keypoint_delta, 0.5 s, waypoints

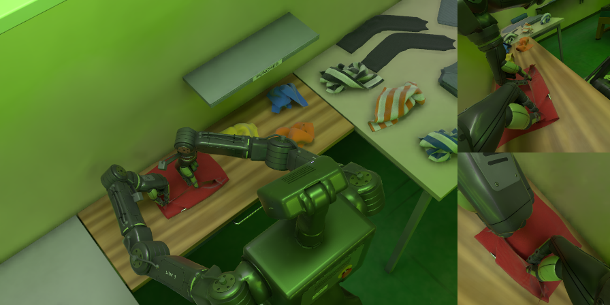R -197 1594 933, 39 83 -40, -58 55 59, 0, tips 16 40 125, 25 49 125, 8 49 126, -10 43 56, -22 42 51. L -294 1592 866, 17 96 -20, -79 1 -62, 0, tips 15 -40 125, 16 -53 126, 6 -45 63, -10 -43 56, -22 -42 51. Base. Camera 2433, -4 83 55, 100 5 0

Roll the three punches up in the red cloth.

R495515506505493494506494493t501525489i495488495m496488493r500500500l500500500 L496515505500499497500499497t505466482i508535480m500501501r500500500l501500500 B501500500
